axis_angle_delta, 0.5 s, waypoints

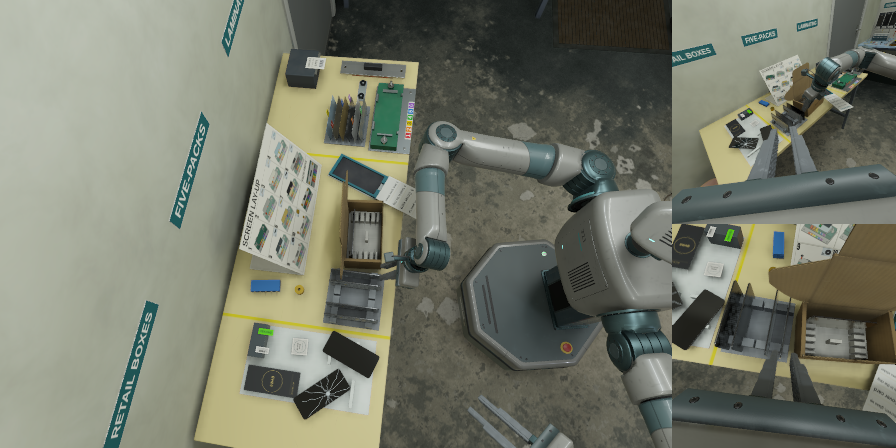R 662 -26 112, 40 -8 -91, -18 -98 1, 22. L 511 338 367, 56 -66 -50, -76 -65 0, 22. Base. Camera 734 263 1360, 5 -34 -94, -100 6 -7

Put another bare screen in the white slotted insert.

right position: 1.5 0.3 -3.3; rotation: 0.29 -0.18 -0.94 1.8
left position: 0.0 0.0 0.0
base: 0.0 0.0 0.0
